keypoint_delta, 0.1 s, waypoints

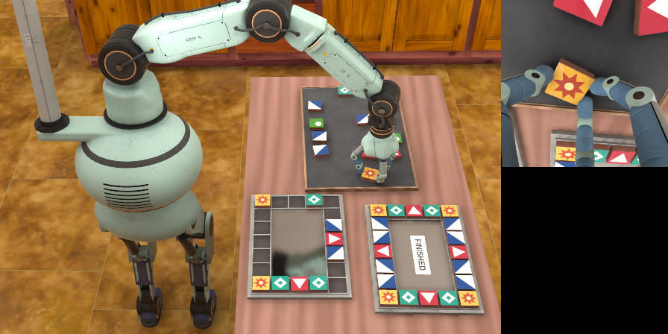R 287 1317 1343, 2 100 0, 92 -2 -40, 33, tips 0 -44 146, 13 7 147, -12 8 147. Base. Camera 2104, -3 69 72, 100 4 0

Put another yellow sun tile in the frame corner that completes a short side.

R500496500513500494487500506t500509498i497495498m503495498 B500500500
